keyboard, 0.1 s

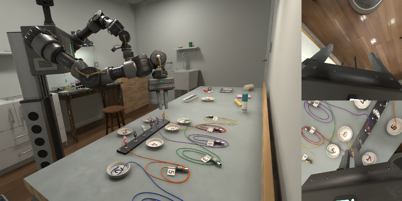R 42 197 678, 5 94 -34, -99 0 -15, 14. L -159 46 1136, 0 100 0, -20 0 98, 110. Camera 1097, -2 24 97, 100 6 0

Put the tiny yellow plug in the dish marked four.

R> f2 s1
